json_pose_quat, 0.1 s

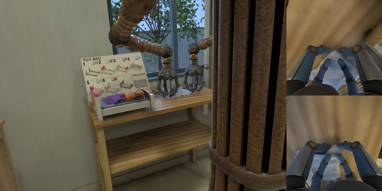R 693 -313 791, 0 0 -100, -60 80 0, 37, tips 0 -28 178, 28 0 179, 0 29 179, -28 0 179. L 700 -107 790, 0 0 -100, 14 99 0, 42, tips 0 31 179, 30 0 179, 0 -31 179, -31 0 179. Base. Camera -446 514 1144, 90 -34 -26, -37 -92 -8
{"right": {"position": [0.693, -0.313, 0.791], "rotation": [0.000, 0.319, -0.948, -0.001], "gripper": 0.037, "thumb": [0.000, -0.028, 0.178], "index": [0.028, 0.000, 0.179], "middle": [0.000, 0.029, 0.179], "ring": [-0.028, 0.000, 0.179]}, "left": {"position": [0.700, -0.107, 0.790], "rotation": [0.002, -0.070, -0.998, 0.000], "gripper": 0.042, "thumb": [0.000, 0.031, 0.179], "index": [0.030, 0.000, 0.179], "middle": [0.000, -0.031, 0.179], "ring": [-0.031, 0.000, 0.179]}, "base": [0.000, 0.000, 0.000]}

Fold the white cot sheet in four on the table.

{"right": {"position": [0.694, -0.313, 0.784], "gripper": 0.038, "thumb": [0.000, -0.029, 0.178], "index": [0.029, 0.000, 0.179], "ring": [-0.029, 0.000, 0.179]}, "left": {"position": [0.699, -0.107, 0.784]}}
